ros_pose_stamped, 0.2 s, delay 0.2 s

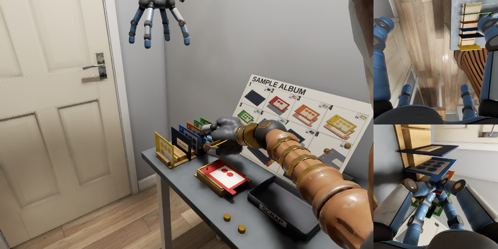R 613 322 83, 1 91 -42, 71 29 64, 2, tips 0 -11 178, 10 0 178, 0 11 178, -11 0 178. L 589 582 392, -1 0 -100, 64 -77 0, 195, tips 0 110 179, 110 0 179, 0 -110 179, -110 0 179. Base. Camera 122 -224 496, 53 72 -45, 80 -60 0
right_pose: {position: {x: 0.6133, y: 0.3219, z: 0.0826}, orientation: {x: -0.328, y: -0.777, z: -0.498, w: 0.203}}
right_gripper: {position: 0.0018}
right_thumb: {thumb_x: 0.0000, thumb_y: -0.0106, thumb_z: 0.1776}
right_index: {index_x: 0.0103, index_y: -0.0003, index_z: 0.1781}
right_middle: {middle_x: -0.0005, middle_y: 0.0108, middle_z: 0.1779}
right_ring: {ring_x: -0.0109, ring_y: 0.0005, ring_z: 0.1778}
left_pose: {position: {x: 0.5891, y: 0.5823, z: 0.3917}, orientation: {x: -0.940, y: -0.342, z: 0.003, w: 0.000}}
left_gripper: {position: 0.1954}
left_thumb: {thumb_x: 0.0000, thumb_y: 0.1097, thumb_z: 0.1788}
left_index: {index_x: 0.1098, index_y: 0.0000, index_z: 0.1788}
left_middle: {middle_x: 0.0000, middle_y: -0.1098, middle_z: 0.1788}
left_ring: {ring_x: -0.1098, ring_y: 0.0000, ring_z: 0.1788}
base: {forward: 0.0000, left: 0.0000, turn_left: 0.000}

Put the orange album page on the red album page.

right_pose: {position: {x: 0.6140, y: 0.3091, z: 0.1162}, orientation: {x: -0.331, y: -0.777, z: -0.494, w: 0.206}}
right_gripper: {position: 0.0000}
right_thumb: {thumb_x: 0.0000, thumb_y: 0.0104, thumb_z: 0.1630}
right_index: {index_x: -0.0200, index_y: 0.0005, index_z: 0.1547}
right_middle: {middle_x: 0.0005, middle_y: -0.0197, middle_z: 0.1552}
right_ring: {ring_x: 0.0194, ring_y: 0.0001, ring_z: 0.1551}
left_pose: {position: {x: 0.5889, y: 0.5822, z: 0.3919}, orientation: {x: -0.940, y: -0.342, z: 0.003, w: 0.000}}
